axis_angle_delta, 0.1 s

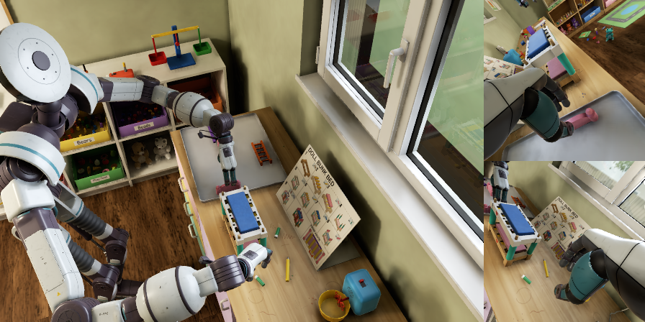R 777 -334 275, 8 13 -99, 56 81 15, 40, tips 22 28 153, 33 88 154, 9 88 154. L 624 232 91, -1 0 -100, -37 93 1, 33, tips 21 -31 153, 33 -85 155, 9 -85 154. Base. Camera 843 -1106 1564, -8 70 -71, 100 6 -5

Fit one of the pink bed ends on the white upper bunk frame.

right position: 0.0 0.0 0.0; gripper: 4.0; thumb: 0.0 0.0 0.0; index: 0.0 0.0 0.0; middle: 0.0 0.0 0.0
left position: 0.0 0.1 -0.4; gripper: 3.4; thumb: 0.0 0.0 0.0; index: 0.0 0.0 0.0; middle: 0.0 0.0 0.0
base: 0.0 0.0 0.0
